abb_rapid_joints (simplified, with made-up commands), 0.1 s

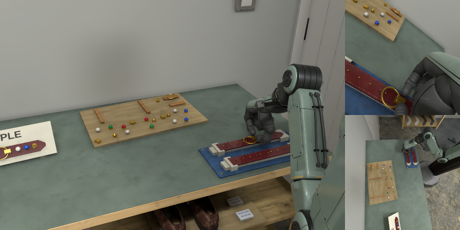R joints 43 7 127 12 -98 -15, 463 -279 871, 0 0 -100, 92 -40 0, 7, tips 22 37 129, 24 75 131, 8 52 89, -13 48 79. Torso joints 577. Base. Camera -10 431 1393, 68 -56 -48, -64 -77 -1
MoveAbsJ [43.4,7.1,126.6,11.9,-98.4,-14.5], v10, fine, tool0;
g_MoveTo 7.2;
Set_thumb [22.0,37.3,128.9];
Set_index [23.6,74.8,130.6];
Set_middle [8.3,52.3,89.1];
Set_ring [-13.4,48.5,78.9];
Set_torso [576.8];
Set_base [0.0,0.0,0.0];

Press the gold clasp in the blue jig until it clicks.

MoveAbsJ [43.4,7.3,126.8,12.0,-98.7,-14.5], v10, fine, tool0;
g_MoveTo 7.6;
Set_thumb [22.1,36.6,129.0];
Set_index [23.4,74.7,130.5];
Set_middle [8.3,52.4,89.6];
Set_ring [-13.4,48.4,79.9];
Set_base [0.1,0.0,0.0];
